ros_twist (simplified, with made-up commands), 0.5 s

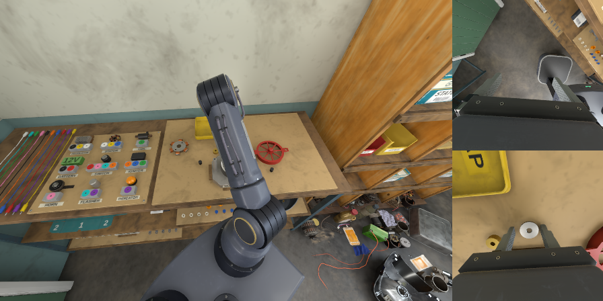R 441 -458 26, 0 0 -100, -61 -80 0, 54. L 326 441 326, 0 0 -100, 0 -100 0, 110. Base. Head -43 52. Camera 28 -50 740, 45 -42 -79, -68 -73 0

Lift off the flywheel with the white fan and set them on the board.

right_twist: {linear: {x: -0.032, y: 0.022, z: 0.173}, angular: {x: 0.00, y: 0.00, z: 0.00}}
right_gripper: {position: 0.043}
left_twist: {linear: {x: 0.000, y: -0.002, z: 0.001}, angular: {x: 0.00, y: 0.00, z: 0.00}}
left_gripper: {position: 0.110}
cmd_vel: {linear: {x: 0.000, y: 0.000}, angular: {z: -0.002}}
head: {pan: 0.00, tilt: 0.00}
